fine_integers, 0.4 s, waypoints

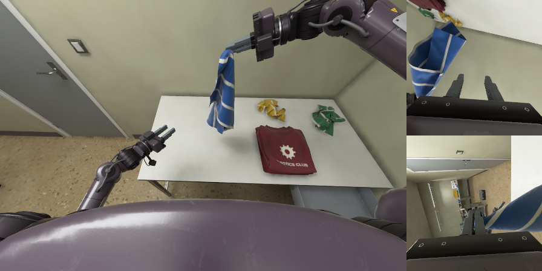R 581 -84 1425, 13 92 -38, -4 -38 -92, 3. L 491 162 1116, 79 -59 -16, 53 79 -31, 45. Base. Head 0 57. Camera 125 0 1637, 54 0 -84, 0 -100 0
58102,-8361,142482,-19600,1233,-976,271,49059,16208,111641,2859,17553,-6967,4520,0,0,0,12,10010

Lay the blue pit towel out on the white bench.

58054,-8079,142505,-19883,-339,197,50,48519,15020,112183,5019,16978,-6320,4520,-8,-13,-1,18,10007
